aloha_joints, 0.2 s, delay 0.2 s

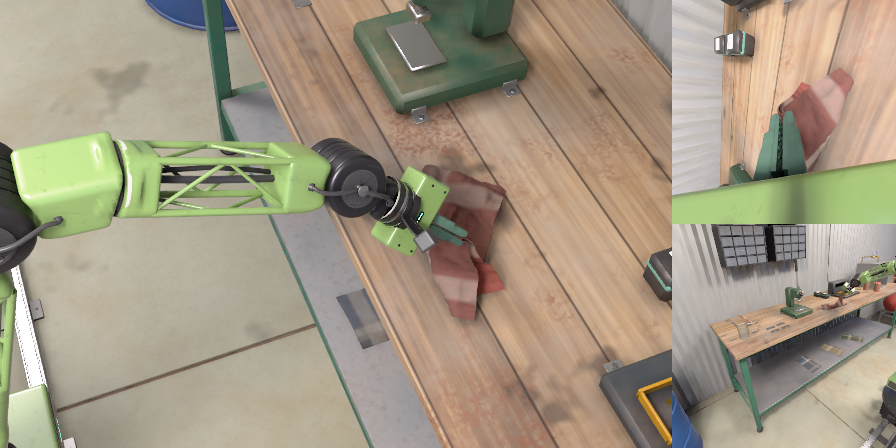R joints 0 12 101 -27 23 90, 859 -44 1000, 71 -18 -68, -68 -43 -60, 2. Torso joints 248. Base. Camera 388 -776 2168, 21 56 -80, 94 -35 0
[0.001, 0.201, 1.760, -0.477, 0.408, 1.564, 0.02, 0.248, 0.000, 0.000, 0.000]

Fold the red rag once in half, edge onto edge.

[0.037, 0.189, 1.851, -0.498, 0.391, 1.872, 0.00, 0.248, 0.000, 0.000, 0.000]
